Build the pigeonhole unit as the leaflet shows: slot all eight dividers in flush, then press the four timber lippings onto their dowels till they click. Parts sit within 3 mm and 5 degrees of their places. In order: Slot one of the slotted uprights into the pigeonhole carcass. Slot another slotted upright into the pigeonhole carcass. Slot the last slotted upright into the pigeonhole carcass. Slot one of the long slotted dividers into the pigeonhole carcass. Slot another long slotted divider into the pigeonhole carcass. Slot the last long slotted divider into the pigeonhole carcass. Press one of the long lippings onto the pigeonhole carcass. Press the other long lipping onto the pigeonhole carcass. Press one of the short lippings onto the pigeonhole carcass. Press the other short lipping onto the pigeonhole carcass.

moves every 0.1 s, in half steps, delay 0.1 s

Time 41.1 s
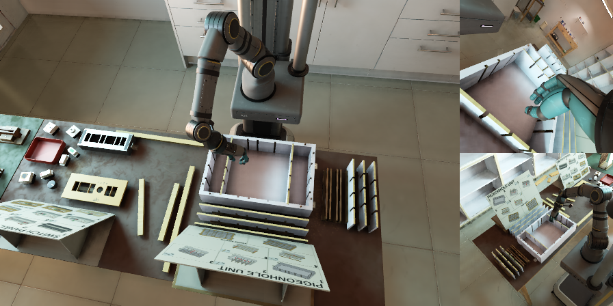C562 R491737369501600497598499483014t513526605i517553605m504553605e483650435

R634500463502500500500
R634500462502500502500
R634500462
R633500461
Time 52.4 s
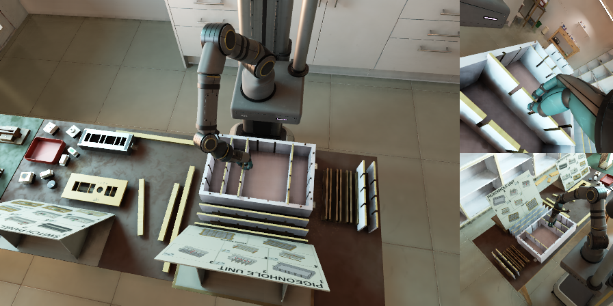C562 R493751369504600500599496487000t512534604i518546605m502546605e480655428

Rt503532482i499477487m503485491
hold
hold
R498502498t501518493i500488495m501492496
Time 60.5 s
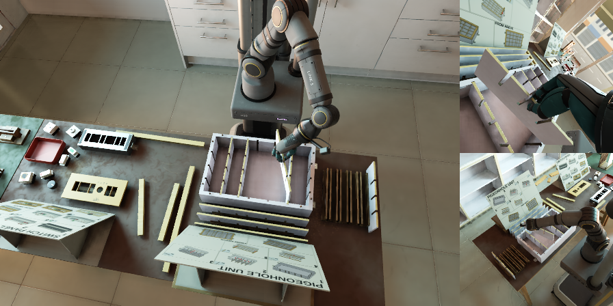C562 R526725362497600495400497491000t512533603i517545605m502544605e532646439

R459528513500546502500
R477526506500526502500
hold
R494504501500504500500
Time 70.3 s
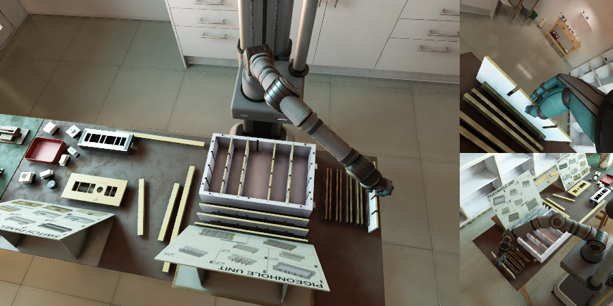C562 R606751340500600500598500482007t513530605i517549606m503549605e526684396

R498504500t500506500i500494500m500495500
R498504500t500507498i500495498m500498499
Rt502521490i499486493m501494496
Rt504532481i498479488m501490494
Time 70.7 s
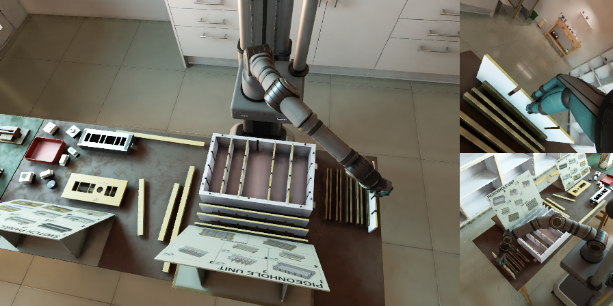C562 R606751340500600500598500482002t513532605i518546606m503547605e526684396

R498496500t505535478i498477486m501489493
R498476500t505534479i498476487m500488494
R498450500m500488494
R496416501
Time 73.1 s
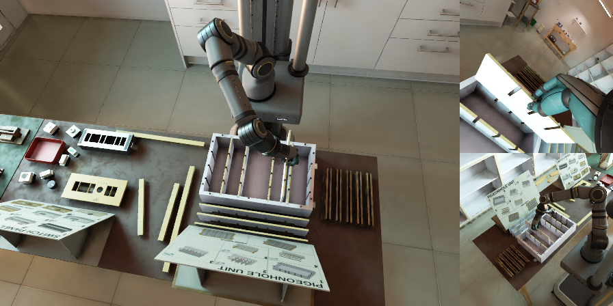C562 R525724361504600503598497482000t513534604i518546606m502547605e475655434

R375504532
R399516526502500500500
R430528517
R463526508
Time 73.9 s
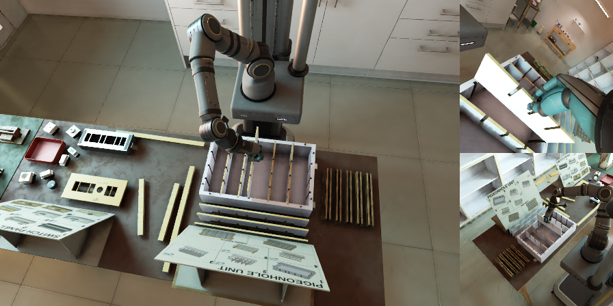C562 R503729367505600504598496482000t513534604i518546605m502546605e469658440

hold
hold
hold
hold
R502500498
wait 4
R498500500500500498500
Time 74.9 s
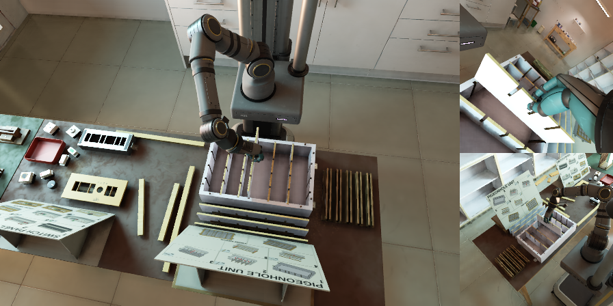C562 R503729367505600504598496482000t513534604i518546605m502546605e469658440

R498502502498500498500
R498506502497500496500
R498508500
R498510500
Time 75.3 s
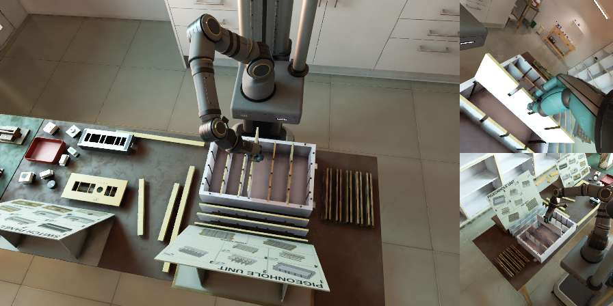C562 R503730367506600503598495482000t513534604i518546605m502546605e468658441

R498512498
R500512500
R500512500
R500510500498500500500
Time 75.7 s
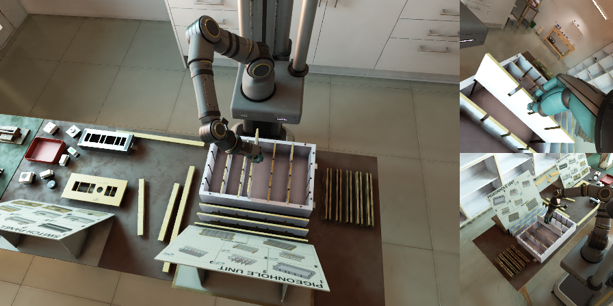C562 R503732367506600503598494482000t513534604i518546605m502546605e467659440

R500510500496500501500
R500510500494500501500
R500510502492500501500
R500510502
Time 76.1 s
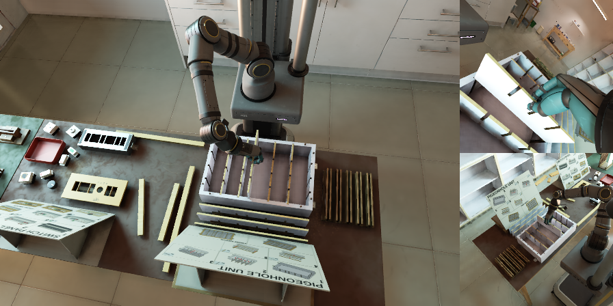C562 R503734367506600500598494482000t513534604i518546605m502546605e467660441

R499510504494500501500
hold
hold
R500500500
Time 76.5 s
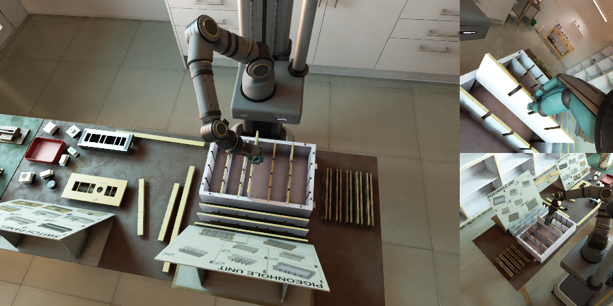C562 R503735368505600498598494482000t513534604i518546605m502546605e467660442

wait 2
R500516500
R500534500
R500550500
R500558500
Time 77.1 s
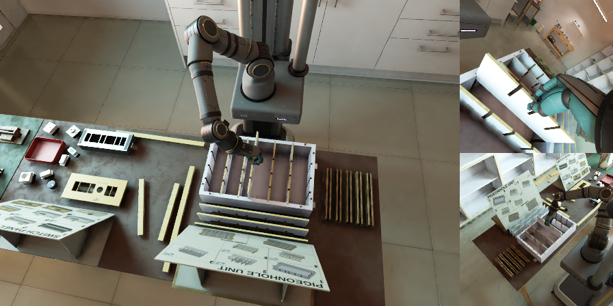C562 R503737368505600498598494482000t513534604i518546605m502546605e466660441

R500562500
R500560500
R500548500
R500534500
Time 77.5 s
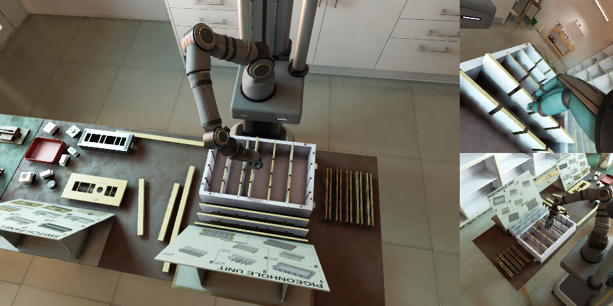C562 R503749368506600498598494482000t513534604i518546605m502546605e462666437

R500520500
hold
hold
hold
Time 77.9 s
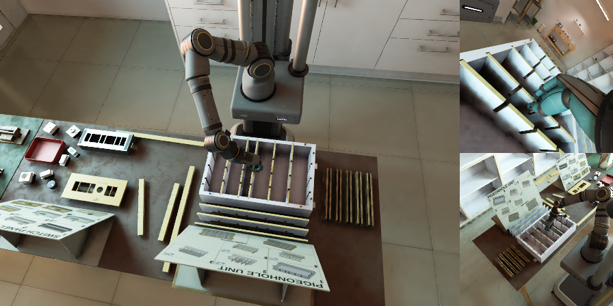C562 R503752368505600498598494482000t513534604i518546605m502546605e462667436

Rt502518492i499487494m501493497
R500502498t501500500i500499500m500499500
Rt500499500i500501500m500501500
Rt500499500i500502500m500502500
R500500500t500499500i500502500m500502500
R500492500t500498500i500502500m500503500
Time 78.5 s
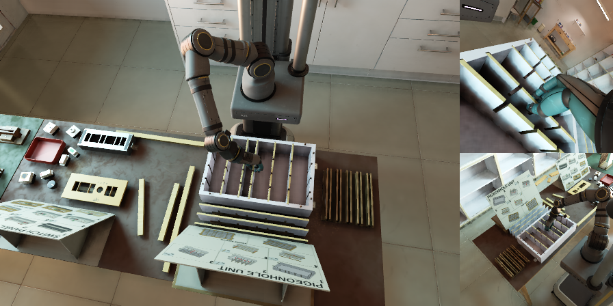C562 R503752368505600498598494482004t513531605i518548606m502548605e462667436

R500474500t500494500i500505500m500505500
R499450496500502500500
R497426484500516502500t500497500i500503500m501502500
R496416464501536504500
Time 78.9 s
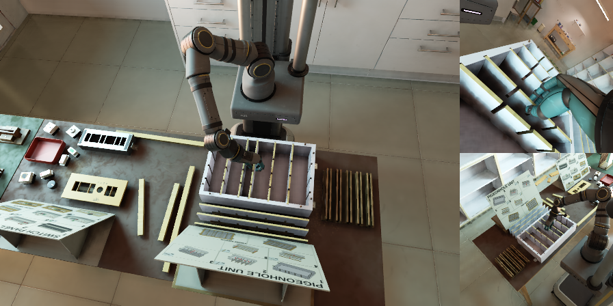C562 R503747367505600498598494482014t512526605i518553606m502553605e464664439

R496434438503564504500
R496464413505588503500
R496488397505604503500
R493498392505610503500
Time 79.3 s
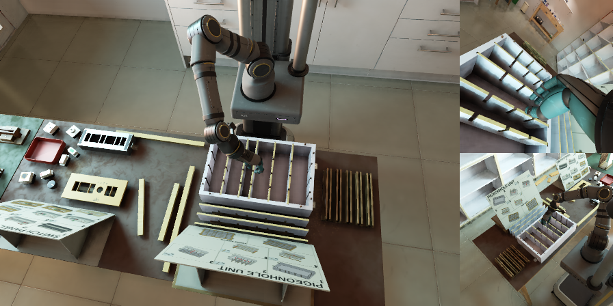C562 R502738357502600499585498447014t512526605i518553606m503553605e473656438

R493500390503612504500
R491500390501614504500
R491498392498610502500e617482433
R494498396496606503500e617496431
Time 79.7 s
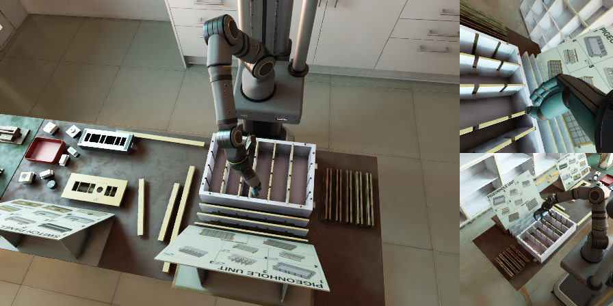C562 R501739339500600502535502407014t512526605i518553606m503553605e489651427

R494508414496588501500
R498524434496566501500
R496528462496538503500
R497520482
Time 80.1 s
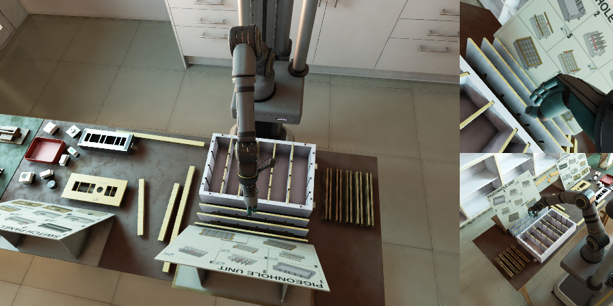C562 R500741325502600501488502401014t512526605i518553606m503553605e503653417

hold
R498502498498502502500
hold
hold
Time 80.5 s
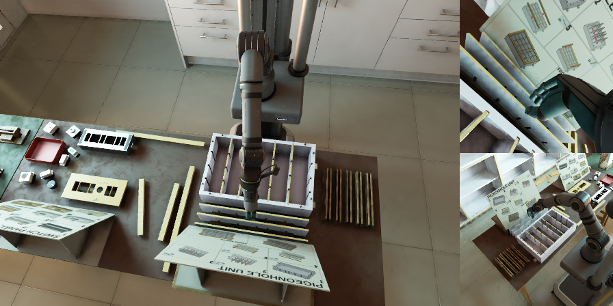C562 R500742324500600500484500401014t512526605i518553606m503553605e505653416

R498500500500500500500
R498506502
R501522504500502500500
R501536506
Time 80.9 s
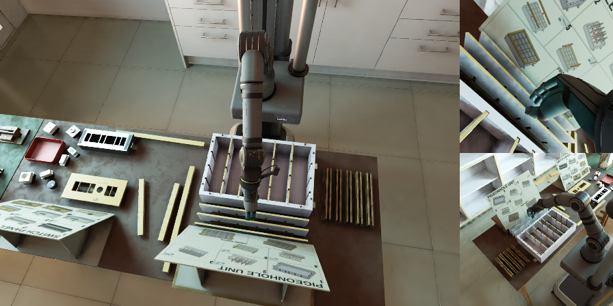C562 R500743324500600500483500401014t512526605i518553606m503553605e506654416

R501546506
R501544504t500506500i500494500m500496500
R498530502m500495500
R498516500t500506500i500493500m500495500
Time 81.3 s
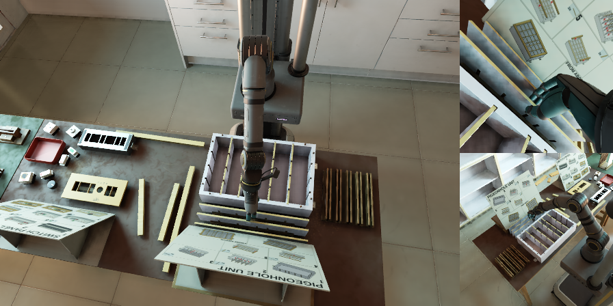C562 R501750325500600500483500402007t513530605i518549606m503550605e507656413

Rt500505500i500493500m500495500
R500504500t500501500i500497499m500495500
R500504500t501505498i500494498m500499499
Rt502520492i499486494m500495497
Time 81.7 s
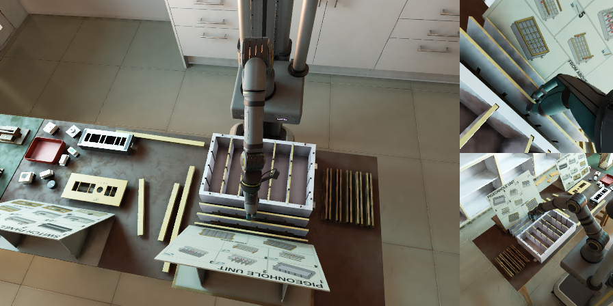C562 R500751325500600500482500402003t512531605i518546606m503546606e507656413

Rt504532483i498479489m501491494
R500492500t505536478i497475486m501489494
R500474500
R498448500
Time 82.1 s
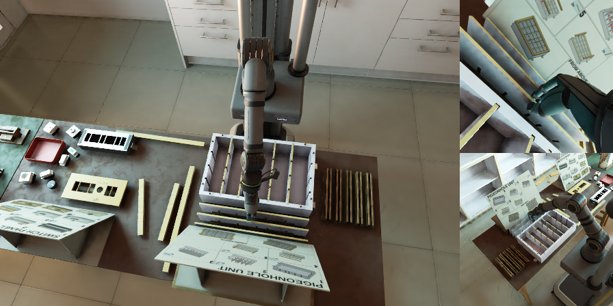C562 R501750325500600500482500402000t513533604i518545606m505546605e507656413

R498418500t505534479
R498396502
R499384506
R503392522500500498500
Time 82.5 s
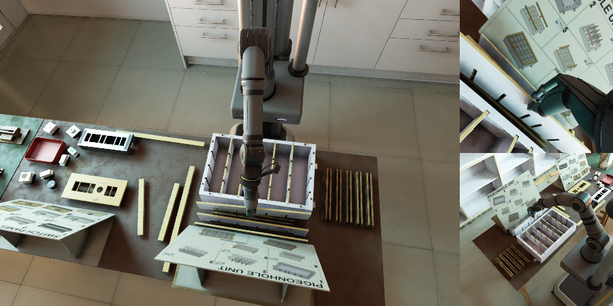C562 R500735325500600500482500402000t512534604i518545606m505547605e506651420

R509420555497500496500
R514452587497500496500
R517478609495500495500
R517496607t507533480m499487493
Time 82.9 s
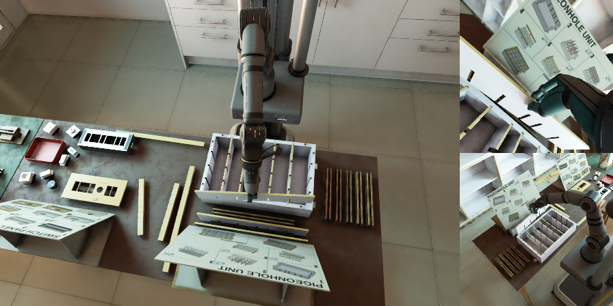C562 R502725337502600498482498402000t512534604i518545606m505547605e507644434

R514514587497500496500
R509522559498500498500
R505520532
hold
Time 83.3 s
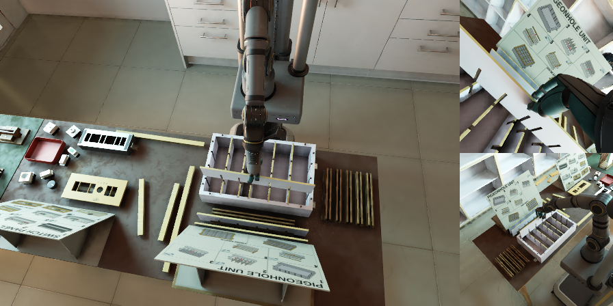C562 R504727348503600495482496402000t512534604i518546606m500546605e509641443

hold
hold
hold
hold
R498500500498500498500
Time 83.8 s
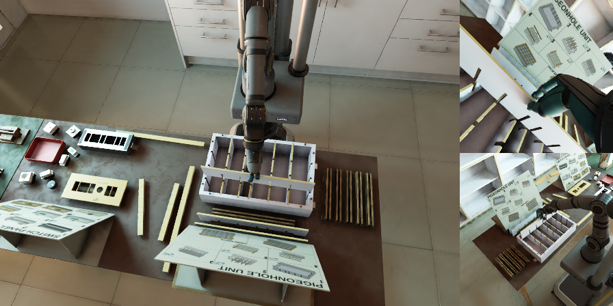C562 R505728349503600496482496402000t512534604i518546606m501546605e510641444

R498500500496498499500
R498502502493496497500
R498502502491496497500
R498504502491496497500
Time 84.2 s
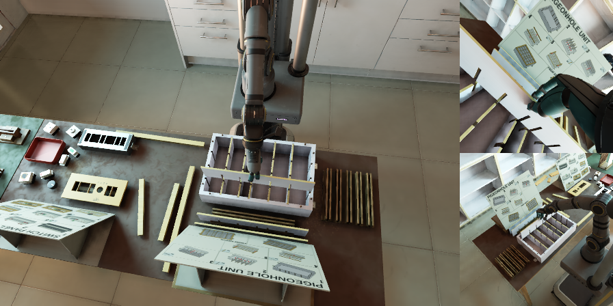C562 R505728349505600492484493402000t512534604i518546606m501546605e510641445

R498504500t505533480i498474485
R500506500496498501500
R498510500
R498512500
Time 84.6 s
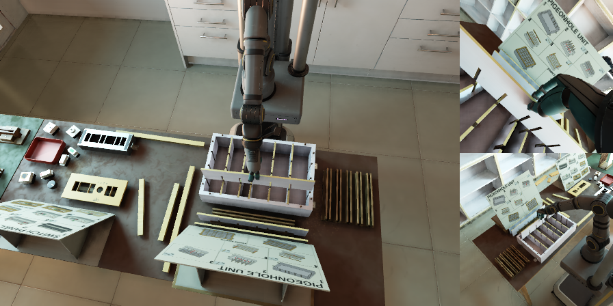C562 R505729349505599489485490402000t512534604i517546606m501546605e509641445

R498514500
R500512500
R500512500
R500510498500500502500
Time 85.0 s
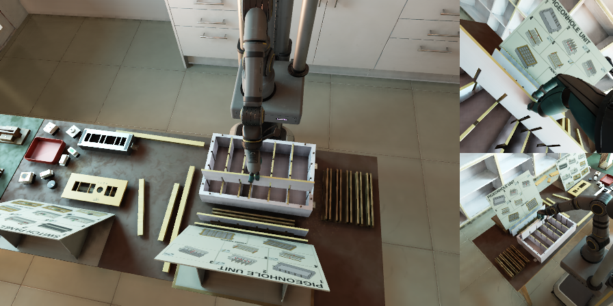C562 R505731350505599489485490402000t512534604i517546606m501546605e509641443

R498512498
R500512498501500504500
R500512500501500504500
R502512500501500506500
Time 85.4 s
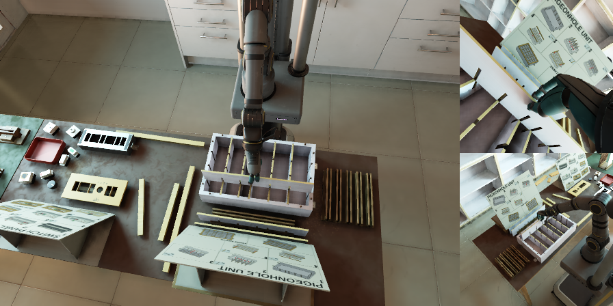C562 R505734349503599490486490402000t512534604i517546606m501546605e509641442

R502510500
Rm504487493
hold
hold
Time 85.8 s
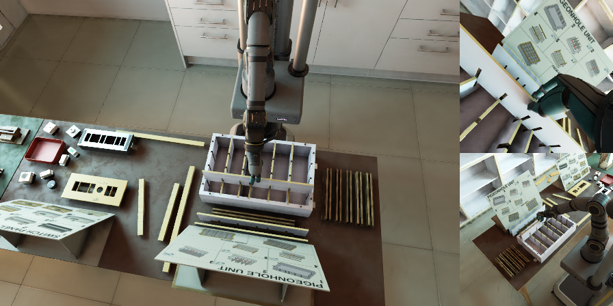C562 R505735349501599490486490402000t512534604i517546606m500546605e511642441

hold
R498516500
R500534500
R500552500t504533480m504487492
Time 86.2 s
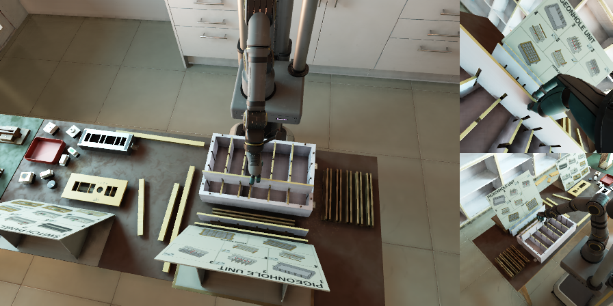C562 R505737349501599490486490402000t512534604i517546606m501546605e511642439

R500558500
R498562500
R498558500e513518453
R498548500
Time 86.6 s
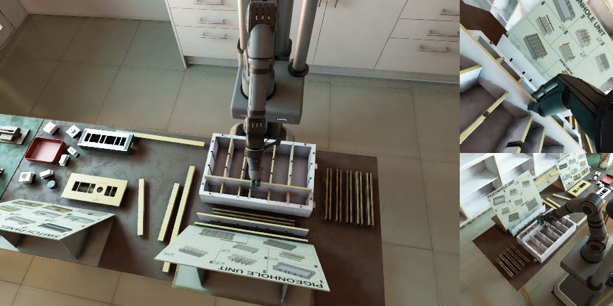C562 R505747349501599490486490402000t512534604i517546606m501546605e513645431

R500536500
hold
hold
hold
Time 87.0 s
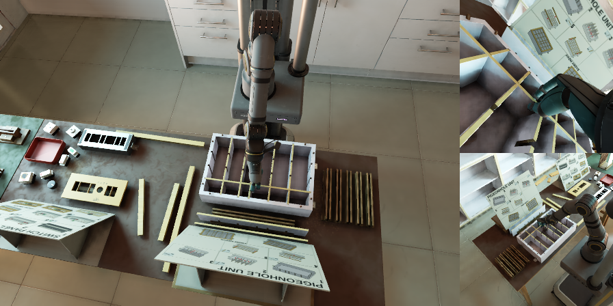C562 R505752349501599490486490402000t512534604i517546606m501546605e514646428

hold
R498502498t501518493i499486494m502493497
R498504498t500499500i500499500m500499500
R498502500i500501500m500501500
Rt500499500i500502500m499502500
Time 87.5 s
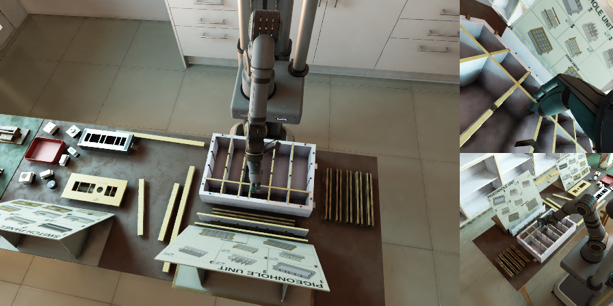C562 R505752349501599490486490402002t512532605i517547606m502546605e514646428

R500500500t500499499m500502499
R500494500t500498500i500502500m500503500
R500472498t500494500i500507499m500506500
R497448496t501495500i501505499m501505500
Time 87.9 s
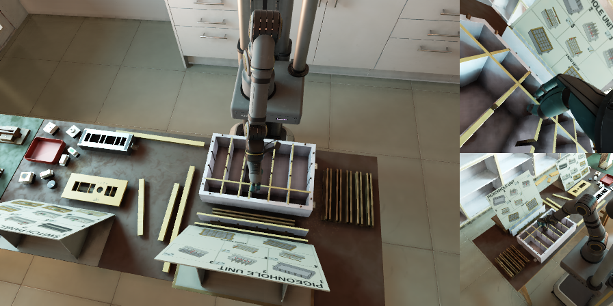C562 R505752349501599490486490402006t512530604i517549606m501549605e514646428

R494424477504500499500t501497500m502502500
R488416451508500499500
R480436414512502500500
R474464385516502499500i500499500
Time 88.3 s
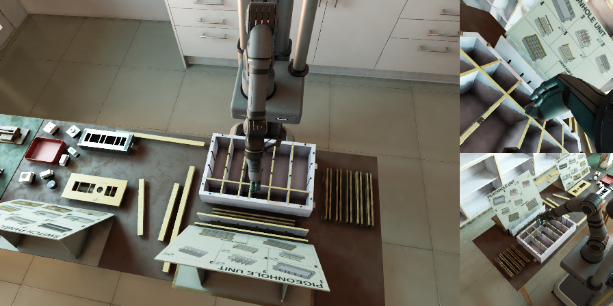C562 R504740345501600493486493401015t512526604i518554605m503553605e509644432

R473490367514504500500
R472502365508504501500
R478520390
R486536423500502502500
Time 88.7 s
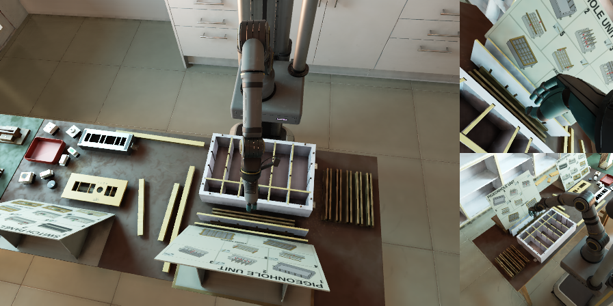C562 R500738324501600500484501401014t513526604i518553605m503553605e505654416

R491534457
hold
hold
hold
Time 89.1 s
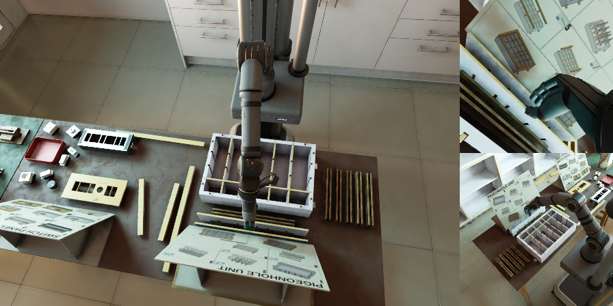C562 R499742316500600501483501401014t513526604i518553605m503553605e505658411

hold
R500514500
R500530502
R498544502
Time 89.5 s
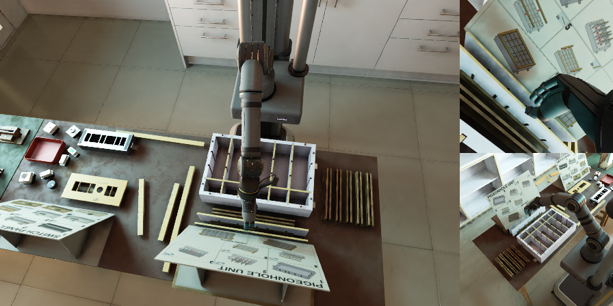C562 R499744316500600500483500401014t513526604i518553605m503553605e505659410

R499548504500502500500t500502500i500498500m500498500
R498534502t500504500i500495500m500496500
R500520502t500504500m500496500
R498508500t500504500i500495500m500496500
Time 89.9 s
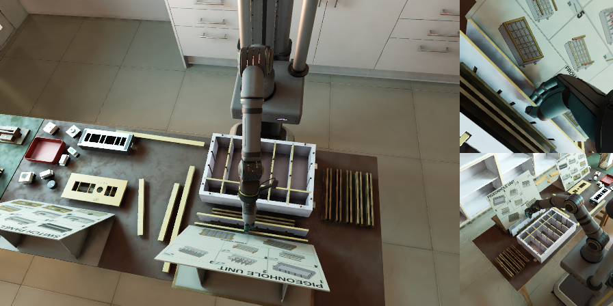C562 R499750316500600500482500402011t513527604i518551605m503551605e505661408

R498504500t500504500i500495500m500496500
R498504500t500504500i500495500m500496500
Rt500500499i500498499m500499500
Rt501513495i499491496m500497498
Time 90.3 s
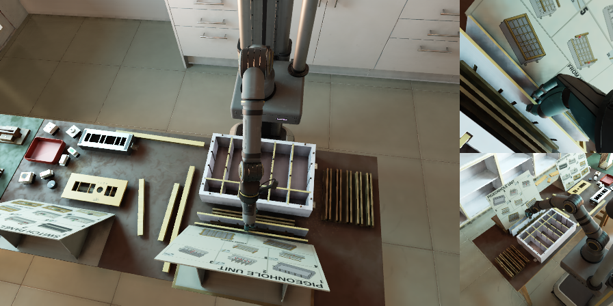C562 R499751316500600500482500402003t513530605i518546606m503546605e506661408

R500496500t503526487i498483491m501493496
R500474500t505534480i498477487m501489494
R500446500t505533481
R498408500
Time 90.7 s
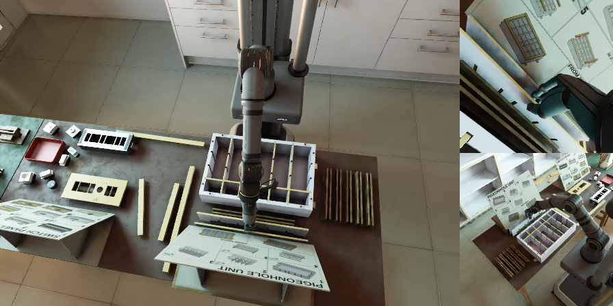C562 R499750316500600500482500402000t513533603i518545605m504546604e506660409

R499384504500498500500
R501376522500490500500
R508388547500480500500
R513424583500466500500
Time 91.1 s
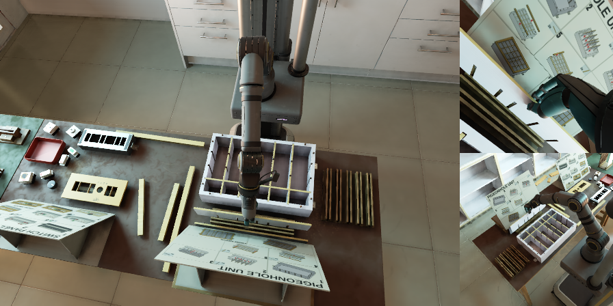C562 R499732318500600500485500401000t513533604i518545605m504546605e504652418

R520460610500454500500
R521486620502442500500
R521498616502434500500
R518500598502428500500
